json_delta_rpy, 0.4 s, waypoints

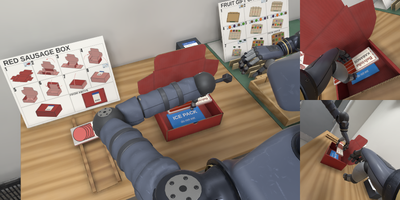R 505 -281 181, 9 49 -87, 15 85 50, 50, tips 15 14 124, 21 79 125, 4 80 125, -13 80 122, -27 82 109. L 508 -18 116, 0 0 -100, -100 1 0, 50, tips 15 -15 124, 21 -80 125, 4 -81 125, -13 -81 122, -28 -77 109. Base. Camera -54 317 832, 65 -20 -74, -34 -94 -4

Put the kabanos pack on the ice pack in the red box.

{"right": {"position": {"x": 0.0, "y": -0.3, "z": -0.1}, "thumb": {"thumb_x": 0.0, "thumb_y": -0.1, "thumb_z": 0.0}, "ring": {"ring_x": 0.0, "ring_y": -0.3, "ring_z": 0.0}, "little": {"little_x": -0.1, "little_y": -0.4, "little_z": 0.0}}, "left": {"position": {"x": 3.3, "y": -1.2, "z": -33.2}, "rotation": {"roll": -0.1, "pitch": 0.0, "yaw": 0.0}, "grip": 0.37, "thumb": {"thumb_x": 1.0, "thumb_y": -26.3, "thumb_z": -6.0}, "index": {"index_x": -0.2, "index_y": 14.4, "index_z": -1.9}, "middle": {"middle_x": 0.2, "middle_y": 7.3, "middle_z": -1.3}, "ring": {"ring_x": 0.4, "ring_y": 3.6, "ring_z": -0.6}, "little": {"little_x": 0.1, "little_y": 0.1, "little_z": 0.0}}}
